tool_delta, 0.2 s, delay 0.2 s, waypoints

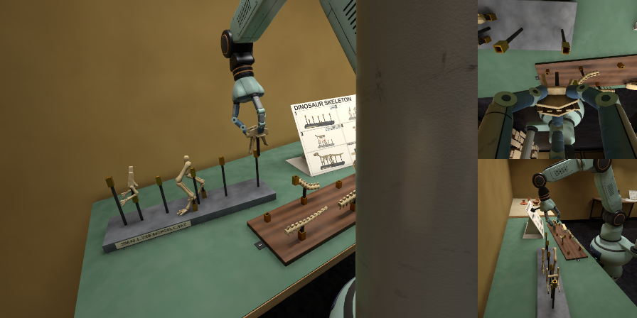R 34 173 620, 14 94 -31, 98 -17 -9, 35, tips 0 -24 146, 21 11 145, -25 15 146. Base. Camera 408, -4 39 92, 100 9 0

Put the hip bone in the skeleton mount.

R486450490500501497486t500508497i491498497m513491495 B500500500
